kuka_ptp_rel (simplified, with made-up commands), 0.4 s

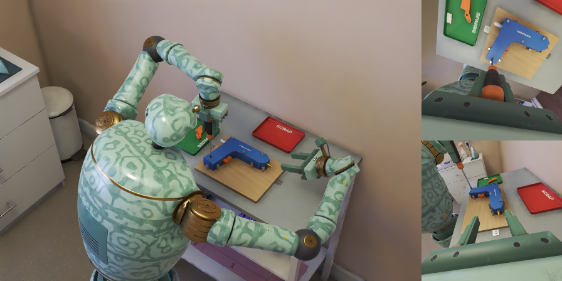R joints 84 45 -53 80 -80 105 -105, 568 -163 119, -25 88 -41, 96 27 -1, 56. L joints 138 25 -85 116 -96 115 -102, 399 62 198, 0 0 -100, 40 -92 0, 29. Torso joints 149. Base. Camera -445 -1040 1514, 43 56 -70, 79 -61 0

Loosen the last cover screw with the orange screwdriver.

R: PTP_REL {A1 0.19, A2 0.02, A3 0.08, A4 0.12, A5 0.01, A6 0.03, A7 0.21}
L: PTP_REL {A1 -2.04, A2 -0.62, A3 2.25, A4 -0.50, A5 -2.80, A6 2.49, A7 45.94}
L: GRIP(0.0)
SET_torso({t1 -1.4})
